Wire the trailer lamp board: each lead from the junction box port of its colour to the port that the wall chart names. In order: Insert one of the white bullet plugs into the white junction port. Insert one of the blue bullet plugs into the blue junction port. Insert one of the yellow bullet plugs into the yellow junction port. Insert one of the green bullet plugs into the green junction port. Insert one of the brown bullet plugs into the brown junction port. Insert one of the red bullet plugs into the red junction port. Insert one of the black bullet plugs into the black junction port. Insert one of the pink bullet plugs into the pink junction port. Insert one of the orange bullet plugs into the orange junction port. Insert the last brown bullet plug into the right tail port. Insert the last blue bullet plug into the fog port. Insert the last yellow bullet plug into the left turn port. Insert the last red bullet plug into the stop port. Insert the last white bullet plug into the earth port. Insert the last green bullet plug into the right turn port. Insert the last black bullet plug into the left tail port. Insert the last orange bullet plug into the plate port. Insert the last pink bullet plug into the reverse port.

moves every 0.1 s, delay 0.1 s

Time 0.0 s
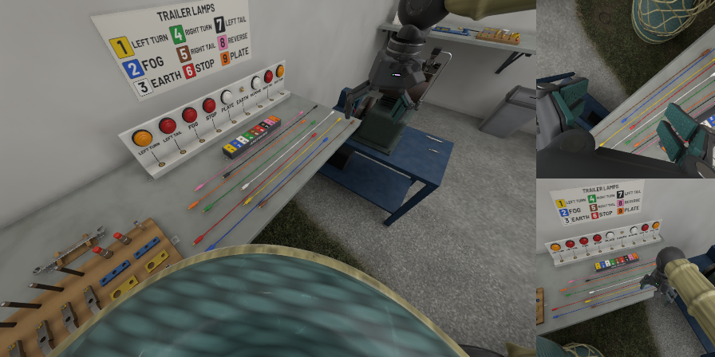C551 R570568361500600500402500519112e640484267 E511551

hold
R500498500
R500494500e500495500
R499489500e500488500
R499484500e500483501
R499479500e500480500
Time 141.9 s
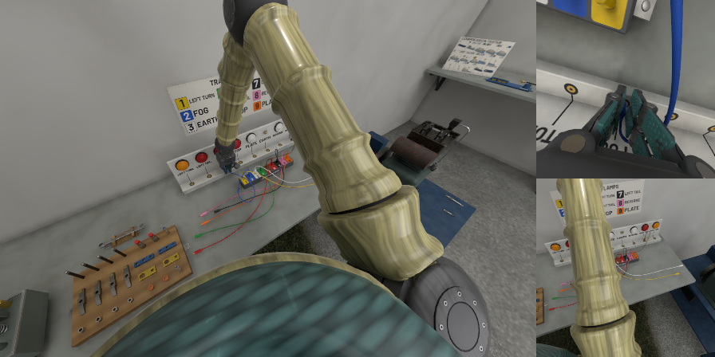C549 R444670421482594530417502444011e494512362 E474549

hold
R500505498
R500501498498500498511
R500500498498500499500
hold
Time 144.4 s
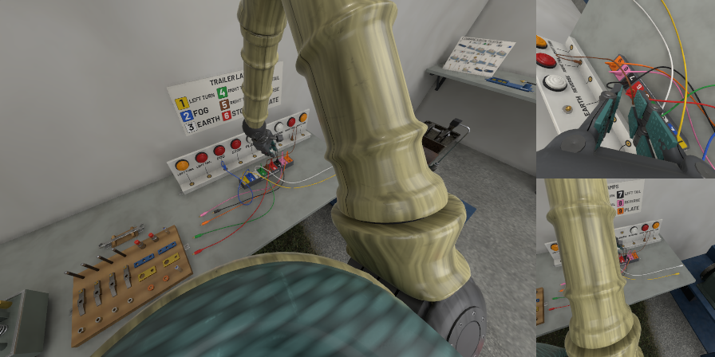C549 R506638418529585544469552420022e505482342 E474549

R556504506500493480500e480514505
R556503506499493479500e480517507
R556504505497493479500e481521510
R556506505497493480540e483524512
R556508505496494480500e485527516
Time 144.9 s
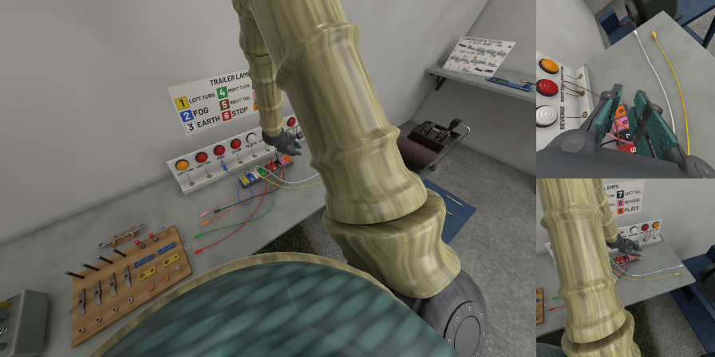C549 R537640421553571547500555416023e496489345 E474549

R556510504495494480500e487531520
R556512503494494481500e490534522
R556514501494494481500e493537524
R556516501493494481500e497540526
R557516501493495482500
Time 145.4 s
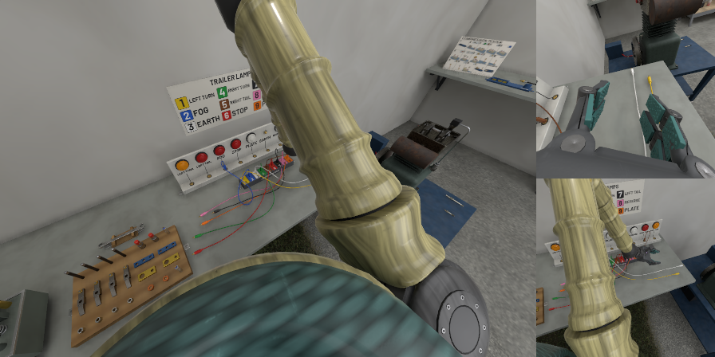C549 R568646423570554547528540413062e492505356 E474549

R557517500493495483500
R555518500492494483500
R551520501492494484500
R544523502492493485500
R533525502492493487500
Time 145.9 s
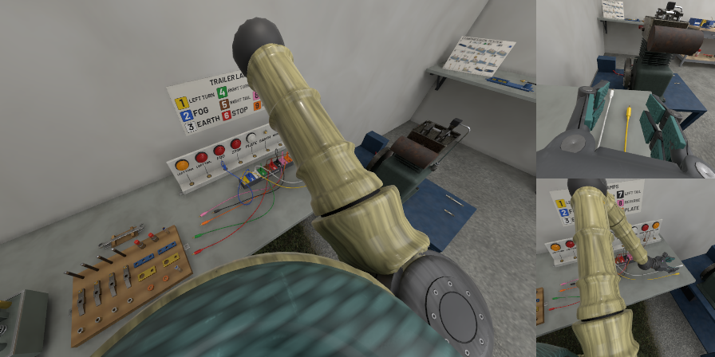C549 R595655423578540547544518412062e494529370 E474549

R523525502493493490500
R512520502495495494500
R505513502497496496500
R502506500
hold
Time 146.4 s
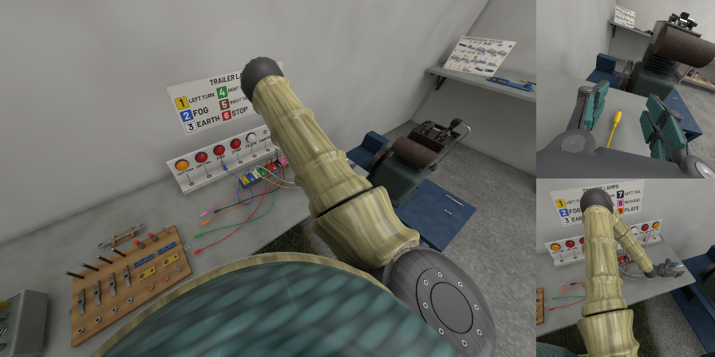C549 R606666425579533552555500416062e496548377 E474549

R500500500
hold
hold
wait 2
R500503501500502500460
R501508502500505500460
